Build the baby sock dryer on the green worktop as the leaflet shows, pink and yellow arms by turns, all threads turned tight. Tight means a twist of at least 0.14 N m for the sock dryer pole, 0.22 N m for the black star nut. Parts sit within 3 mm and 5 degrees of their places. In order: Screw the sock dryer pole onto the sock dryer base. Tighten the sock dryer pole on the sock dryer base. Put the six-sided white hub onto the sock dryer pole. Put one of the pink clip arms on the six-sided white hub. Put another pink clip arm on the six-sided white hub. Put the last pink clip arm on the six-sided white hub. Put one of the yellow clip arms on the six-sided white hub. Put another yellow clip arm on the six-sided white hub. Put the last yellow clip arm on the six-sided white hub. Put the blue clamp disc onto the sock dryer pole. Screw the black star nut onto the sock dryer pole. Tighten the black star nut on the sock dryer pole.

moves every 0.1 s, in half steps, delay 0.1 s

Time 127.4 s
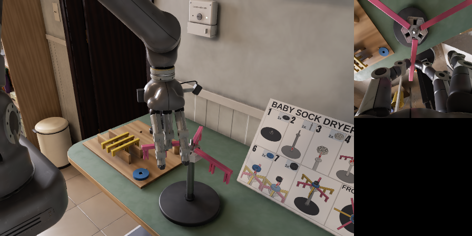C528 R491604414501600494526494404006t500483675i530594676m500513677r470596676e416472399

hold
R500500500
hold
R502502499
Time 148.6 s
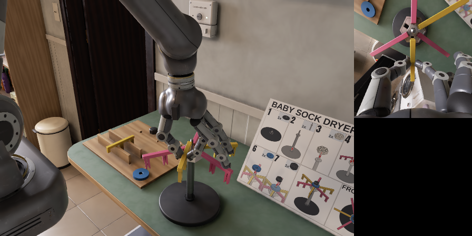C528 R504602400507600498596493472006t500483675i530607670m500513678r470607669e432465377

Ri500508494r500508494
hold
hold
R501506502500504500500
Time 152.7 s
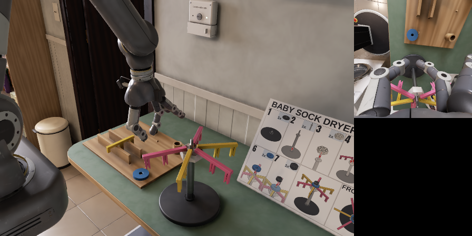C528 R476611442505600505558493581015t500480676i530625657m500518678r470623659e430468387

R435552595502402501500
R435554595501404502500
R437554595501408502500e521546569
R439552592502414501500
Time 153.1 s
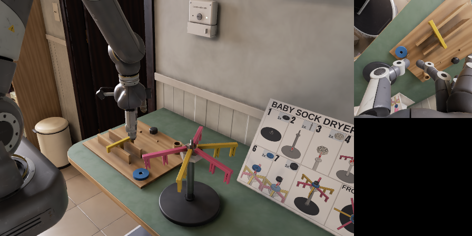C528 R461623463499600506487494599015t500480676i530625657m500518678r470623659e435476401

R441548585502424501500
R452542572502440501500
R464534556502456501500
R475522538502472499500
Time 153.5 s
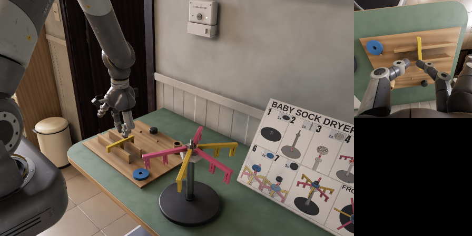C528 R448634482495600504436494576015t500480676i530625657m500518678r470623659e438489416

R486512523502484499500
R494506510
R499500502502498501500
hold
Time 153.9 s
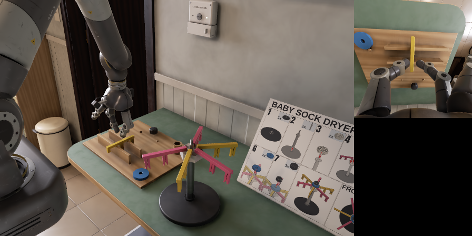C528 R446635485495600504430494571015t500480676i530625657m500518678r470623659e438491419

hold
hold
R500520500
R500538500
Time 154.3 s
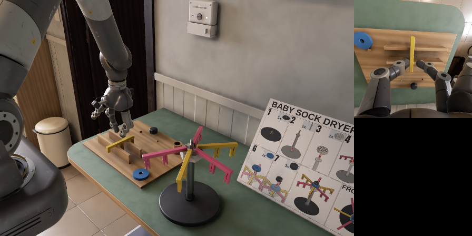C528 R446637485495600505430493571015t500480676i530625657m500518678r470623659e439492419

R501540502
R501532502
R499526498
R499518498
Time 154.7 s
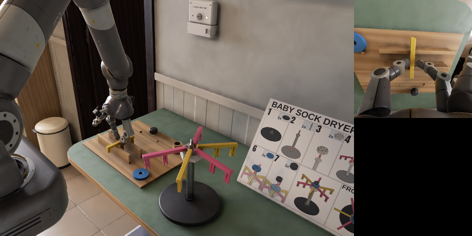C528 R446644485495600505430493571015t500480676i530625657m500518678r470623659e440497423

R500510500
hold
hold
hold
Rt500506500m500496501r500502498
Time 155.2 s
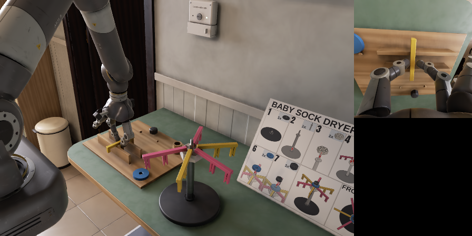C528 R446646485495600505430493571015t500480676i530625657m500518678r470623659e440497424

hold
hold
Rt500501499m500498499
Rt500505498i500497502m500490496r500501499
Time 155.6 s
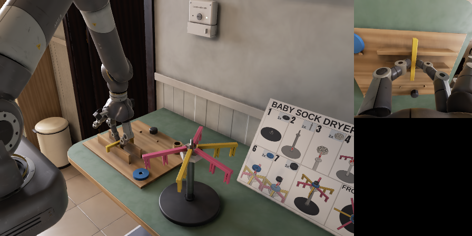C528 R446646485495600505430493571009t500484677i530625657m500516679r470622659e440497424

Rt500510495i500493506m500483492r500497502
Rt500514494i500493506m500479490r500493505
Ri500492506m500481491r500492506
R500496500i500492506m500481491r500495504
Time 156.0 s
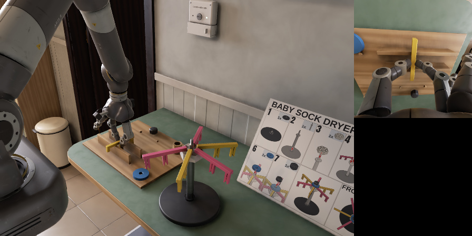C528 R446646485495600505430493571006t500484676i530618663m500514677r470611668e440497424

R499472498i500492506r500498501
R501444498500506500500i500492505
R509426489500536500500i500492505r500499500
R517418481500568500500i500492505r500495503
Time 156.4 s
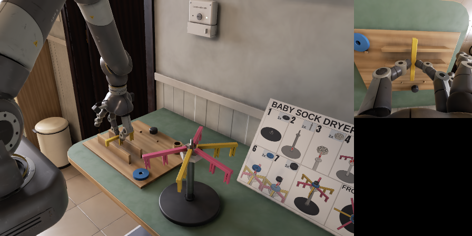C528 R446637485495600506434493575006t500484676i530609669m500514677r470609669e439493420

R523428473498592501500i500492505r500493504
R530440467498604501500i500492505r500493504
R535452463498606501500e448468471
R537458463498608501500i500497501r500496502
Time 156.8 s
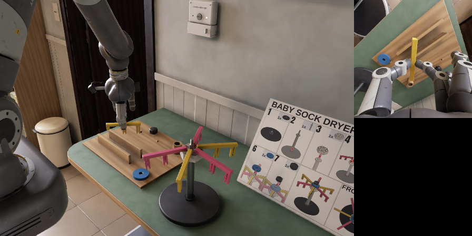C528 R453622478500600507500493600006t500484676i530600675m500514677r470602673e430482411

R535462463498608499500
R535464463499608498500m500481492r500497501
R537468461500608500500i500497501r500497501
R539470460498606501500
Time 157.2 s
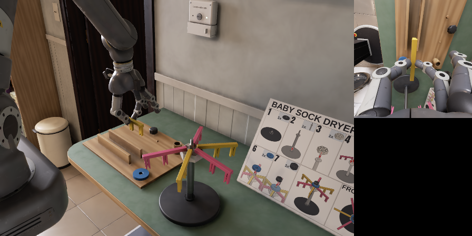C528 R461614470505600505575493566006t500484676i530598675m500514677r470598675e421477406

R539474460498606501500r500497501
R537476463498608499500
R537476463498608499500
R539476462498608501500e474508511
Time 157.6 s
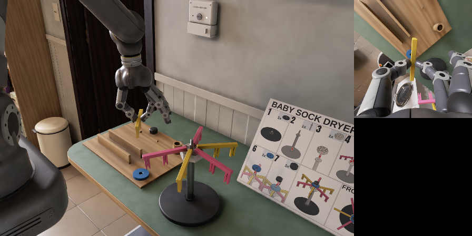C528 R469608461507600500599493489006t500484676i530595676m500514678r470595676e415476404

R541478459498606501500
R542478459498608499500
R542480457499608498500
R544482456500606500500
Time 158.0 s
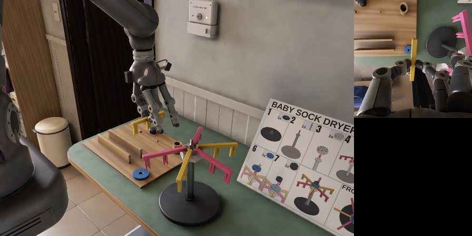C528 R479602451503600494548493413006t500484676i530595676m500514678r470595676e410478407

R545482454498606501500
R549482453498608501500
R549484451500604500500
R548490449500598500500
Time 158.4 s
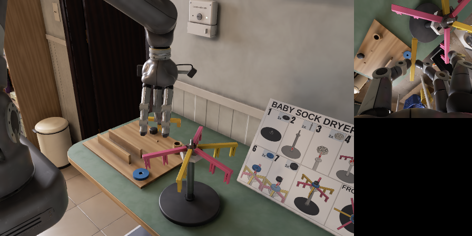C528 R488598442498600494478493403006t500484676i530595676m500514678r470595676e409481411

R541500455498584501500
R533510468498562501500
R518520482498532499500
R506526492499510498500
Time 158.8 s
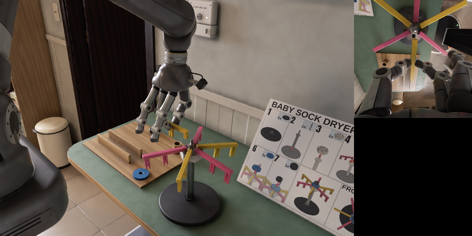C528 R496599433495600495429493430006t500484676i530595676m500514678r470595676e412487418

R499516498
hold
R500500500
hold
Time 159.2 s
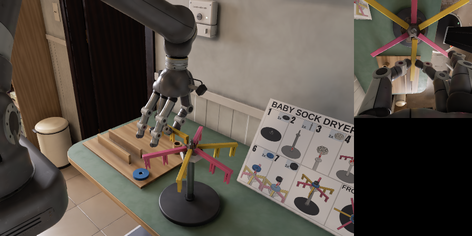C528 R496602433495600495427493431006t500484676i530595676m500514678r470595676e412489420

Ri500508496r500507497
Ri500509496r500509496
Ri500509496r500509496
Ri500508495r500508495
Ri500508495r500508495
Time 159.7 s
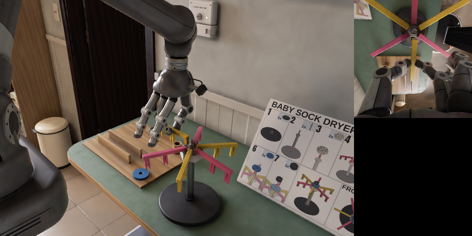C528 R496602433495600495428493431006t500484676i530603672m500514678r470603673e412489420

Ri500508495r500508495
Ri500508495r500508495
Ri500508494r500508494
hold
